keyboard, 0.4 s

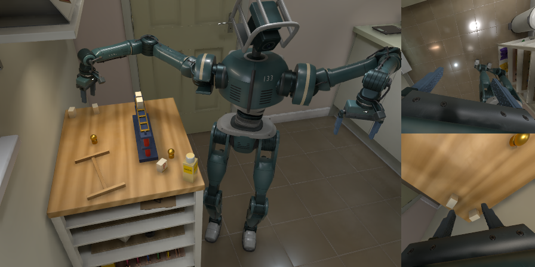R -520 730 1228, -19 98 7, -29 1 -96, 60. L 562 636 846, 0 100 0, -98 0 20, 110. Base. Camera 1845, 1 61 79, 100 -2 0

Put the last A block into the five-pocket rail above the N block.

R> a88 f40 w22 q19 j4
